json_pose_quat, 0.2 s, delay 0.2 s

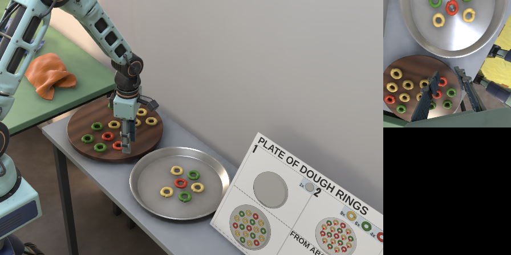R 476 38 87, 0 0 -100, -81 -58 1, 46. Base. Camera -238 -874 1110, 57 52 -64, 71 -70 6
{"arm": {"position": [0.476, 0.038, 0.087], "rotation": [0.003, 0.890, -0.456, 0.000], "gripper": 0.046}, "base": [0.000, 0.000, 0.000]}

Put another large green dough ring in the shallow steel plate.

{"arm": {"position": [0.479, 0.131, 0.086], "rotation": [0.003, 0.876, -0.482, 0.001]}}
